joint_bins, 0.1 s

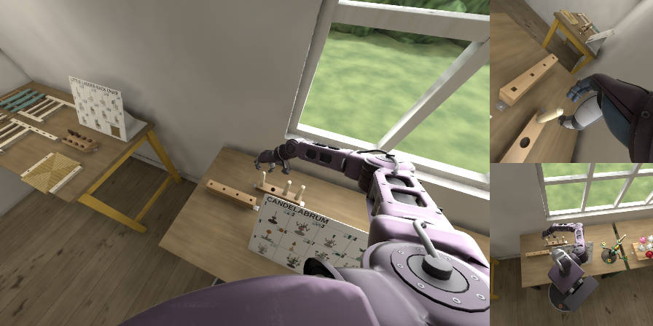R joints 53 45 -83 74 96 -33 -43, 514 -178 190, 0 0 -100, 56 83 0, 36, tips 13 15 104, 20 63 105, 5 63 105, -8 34 56, -18 33 50. Torso joints 922. Base. Camera 122 -17 833, 56 -11 -82, -19 -98 0

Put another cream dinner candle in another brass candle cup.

124 124 130 121 131 129 120 113 128 128 128 128 128 128 128 128 128 128 128 128 128 128 128 128 128 128 128
